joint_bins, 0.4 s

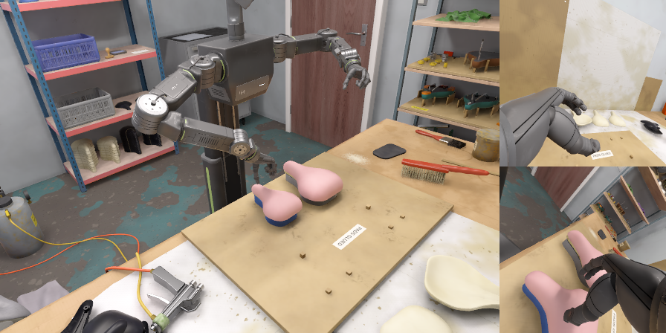R joints 73 74 -109 127 -98 30 137, 350 -191 157, 15 -1 -99, 7 100 0, 60, tips 12 3 105, 20 75 105, 6 76 105, -8 34 55, -18 33 50. L joints 82 83 -87 129 79 -11 65, 478 169 426, 14 -85 -51, -97 0 -26, 51, tips 12 -7 105, 20 -70 106, 5 -71 105, -8 -34 55, -18 -33 50. Torso joints 891. Base. Camera 1063 -960 831, -62 60 -51, 72 69 -6

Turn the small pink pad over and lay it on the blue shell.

128 129 130 129 129 130 128 191 128 128 128 128 128 128 128 128 128 128 128 128 128 128 128 128 128 128 128 128 128 128 160 128 128 128 128 128 128 128 128 128 128 128 128 128 128 128 128 128 128 128
